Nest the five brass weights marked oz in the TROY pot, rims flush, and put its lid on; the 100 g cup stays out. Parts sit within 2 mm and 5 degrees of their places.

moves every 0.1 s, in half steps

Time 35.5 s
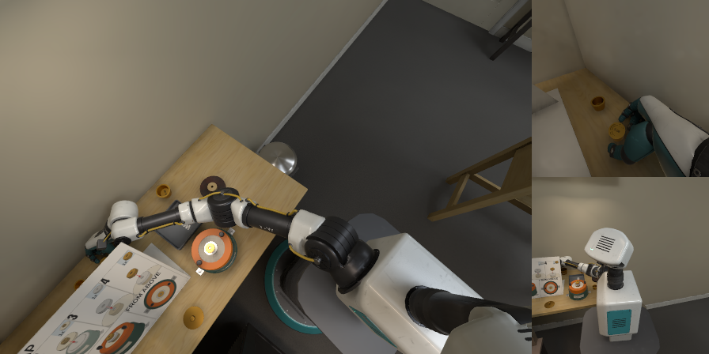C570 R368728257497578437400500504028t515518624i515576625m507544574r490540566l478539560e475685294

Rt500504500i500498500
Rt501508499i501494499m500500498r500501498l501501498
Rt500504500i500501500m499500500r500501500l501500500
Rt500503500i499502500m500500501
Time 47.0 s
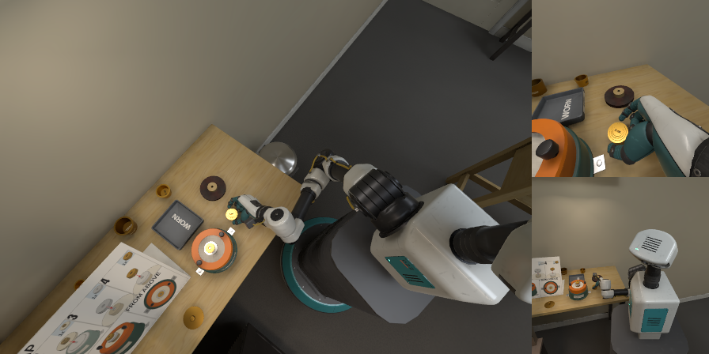C570 R475724298438575477466500594033t515515625i515581626m506543567r490541559l478540553e564711342

R504504500493494523500m500500506
R504510500491494524500m500501504r500500504l500500503
R502512499490492522500m500501503r500500502l500500502
R500514500492494521500r500500502l500500502
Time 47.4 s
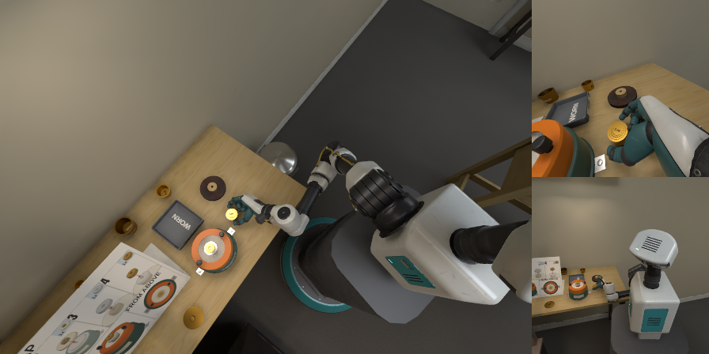C570 R475726298428563470462500592034t515513624i515581625m506543573r490540564l478540558e571706348

R500508500495496515500
R502502499499498505500
hold
hold
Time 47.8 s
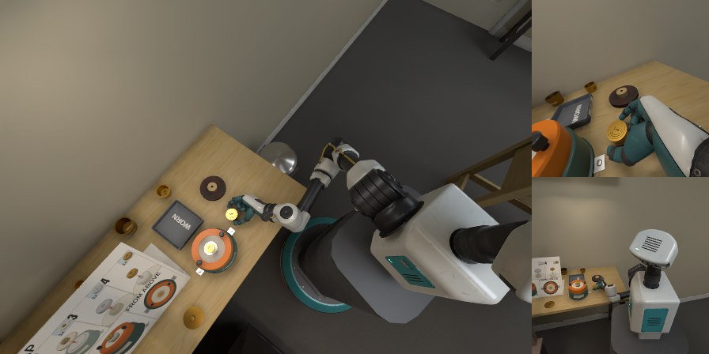C570 R475727298425557467460500592034t515513624i515581625m506543574r490540566l478539559e573705350

R500498496
hold
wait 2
Rt500511500i500489500
Rt500504500i500496500
